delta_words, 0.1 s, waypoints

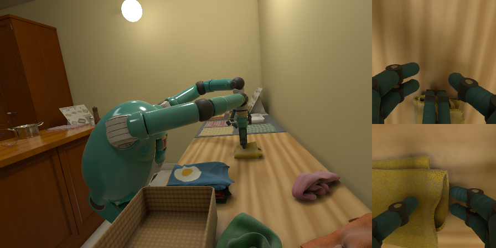R 264 335 1018, -2 100 -4, 25 5 97, 38, tips 0 -28 146, 12 27 147, -12 27 147. L 285 257 1130, 0 100 0, 97 0 -24, 35, tips 0 26 145, 12 -26 147, -12 -25 147. Base. Camera 1156, -2 18 98, 99 12 0

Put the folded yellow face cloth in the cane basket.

R left 1 up 24 near 5 open 14t500493500i500506500m500507500 L near 1 open 1t500501500i500500500m500499500 B500500500
